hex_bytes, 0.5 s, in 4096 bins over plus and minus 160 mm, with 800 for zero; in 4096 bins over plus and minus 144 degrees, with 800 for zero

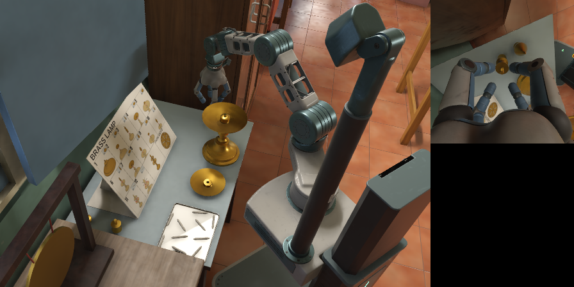R 63 1082 1302, 0 100 0, 14 0 -99, 47, tips 0 -33 157, 33 0 158, 0 33 157, -33 0 158. Base. Camera 1217, 5 72 69, 100 -7 0

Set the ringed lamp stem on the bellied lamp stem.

7FC7FBA56800800800B50800800800800800800800800800800800800800800800
